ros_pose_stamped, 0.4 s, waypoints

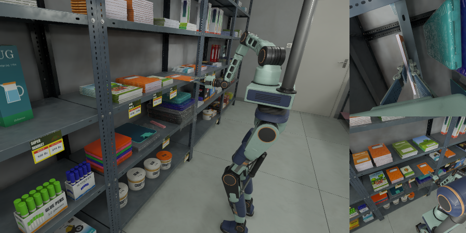R 610 -289 948, 100 0 0, 0 0 -100, 6. Base. Camera -66 1200 1263, 45 -81 -38, -86 -51 5
pose: {position: {x: 0.6097, y: -0.2895, z: 0.9480}, orientation: {x: -0.501, y: 0.499, z: -0.501, w: 0.499}}
gripper: {position: 0.0064}
base: {forward: 0.0000, left: 0.0000, turn_left: 0.000}

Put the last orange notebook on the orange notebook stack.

pose: {position: {x: 0.6092, y: -0.2892, z: 0.9706}, orientation: {x: -0.496, y: 0.494, z: -0.506, w: 0.504}}
gripper: {position: 0.0000}
base: {forward: 0.0001, left: -0.0001, turn_left: 0.000}
